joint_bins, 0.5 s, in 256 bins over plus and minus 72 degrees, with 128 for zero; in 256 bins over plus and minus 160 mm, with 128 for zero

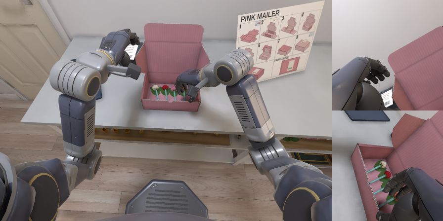R joints 23 41 -46 109 39 -95 1, 461 -50 107, 0 0 -100, 73 69 0, 38, tips 15 20 124, 21 73 126, 4 73 126, -13 74 122, -27 76 109. L joints 22 30 -30 129 10 -81 21, 508 127 245, 56 -21 -80, -81 3 -58, 66, tips 15 -6 124, 21 -87 125, 4 -87 125, -12 -88 122, -27 -86 110. Torso joints 477. Base. Camera 102 4 564, 53 3 -85, 5 -100 0

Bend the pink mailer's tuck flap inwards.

138 135 132 113 161 126 83 101 128 128 128 128 128 128 128 128 128 128 128 128 128 128 128 106 142 116 114 89 131 142 175 128 128 128 128 128 128 128 128 128 128 128 128 128 128 128 128 128 128 128
